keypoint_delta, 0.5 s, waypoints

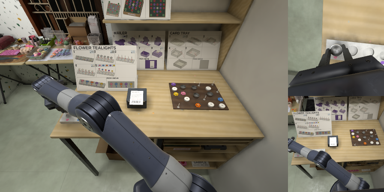R -423 566 458, -9 97 23, 93 0 38, 38. Base. Head -6 45. Camera 632, 0 71 71, 100 0 0

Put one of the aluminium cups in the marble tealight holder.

R500514494503499503495499499 B500500500
